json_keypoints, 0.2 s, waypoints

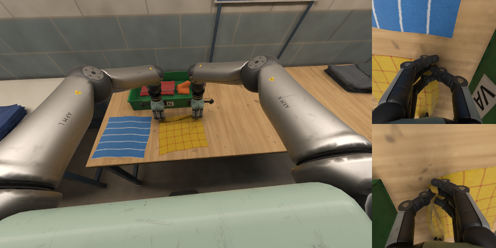R 622 -117 20, -12 0 -99, -99 0 12, 0, tips 0 -6 143, 23 3 145, 0 12 147, -23 3 144. L 631 114 19, -13 1 -99, 99 -1 -13, 0, tips 0 1 142, 23 1 143, 0 -13 148, -23 1 144. Base. Head -5 55. Camera 128 -6 653, 57 -5 -82, -9 -100 0
{"right": {"points": [636.5, -116.8, 138.6, 631.8, -117.1, 18.3, 611.6, -117.1, 20.8], "thumb": [0.0, -5.6, 143.1], "index": [23.0, 3.5, 144.7], "middle": [0.0, 12.5, 147.3], "ring": [-23.0, 3.4, 144.1]}, "left": {"points": [646.4, 112.6, 138.1, 640.8, 113.8, 17.8, 620.9, 114.0, 20.4], "thumb": [0.0, 1.0, 141.7], "index": [23.0, 0.7, 143.0], "middle": [0.0, -13.0, 148.5], "ring": [-23.0, 0.5, 143.7]}, "base": [0.0, 0.0, 0.000], "head": [-0.088, 0.961]}

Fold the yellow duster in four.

{"right": {"points": [638.3, -117.6, 137.4, 632.2, -117.8, 17.2, 612.4, -117.8, 19.9], "thumb": [0.0, 0.0, 140.7], "index": [23.0, 3.8, 144.6], "middle": [0.0, 4.8, 144.5], "ring": [-23.0, 3.8, 144.8]}, "left": {"points": [655.7, 112.6, 136.8, 649.0, 113.9, 16.6, 629.2, 114.0, 19.4], "thumb": [0.0, -6.5, 137.6], "index": [23.0, 0.8, 143.1], "middle": [0.0, 1.1, 142.5], "ring": [-23.0, 0.4, 142.9]}, "base": [0.1, 0.2, 0.000]}
